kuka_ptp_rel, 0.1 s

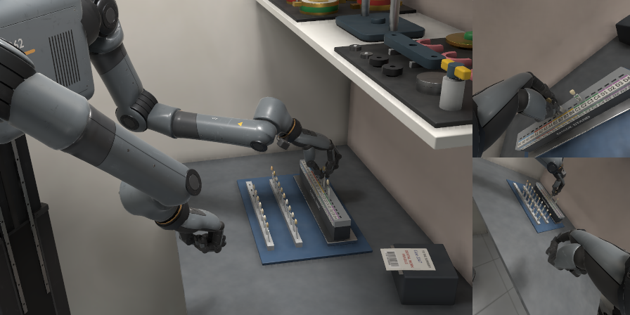R joints 92 47 -120 103 -118 9 -145, 442 -18 157, 1 0 -100, 46 89 0, 0, tips 36 77 95, 30 110 121, 6 41 65, -13 37 59. L joints -3 21 2 92 -10 -53 43, 542 474 119, 12 12 -99, -81 -57 -17, 6, tips 24 -44 122, 24 -57 124, 6 -76 125, -15 -76 121. Torso joints 877. Base. Camera 890 -783 804, -38 81 -44, 91 41 -4

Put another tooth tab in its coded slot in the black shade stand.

L: PTP_REL {A1 0.04, A2 -0.12, A3 -0.05, A4 -0.48, A5 -0.22, A6 0.43, A7 0.15}
L: GRIP(0.0)
